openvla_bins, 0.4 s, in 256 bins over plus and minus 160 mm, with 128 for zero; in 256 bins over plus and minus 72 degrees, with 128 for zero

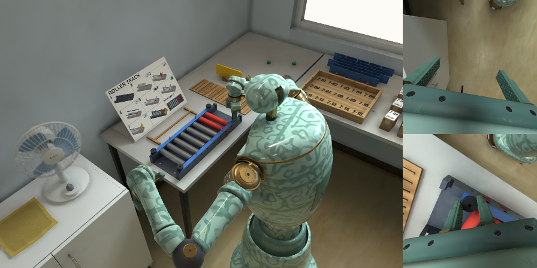R 175 -89 1723, 5 73 69, 7 68 -73, 28. L -187 295 1204, 5 72 69, 67 49 -56, 110. Base. Camera 1998, -5 -73 -69

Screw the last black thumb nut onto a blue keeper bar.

128 125 125 129 135 134 43 128 128 128 128 128 128 255 128 128 128
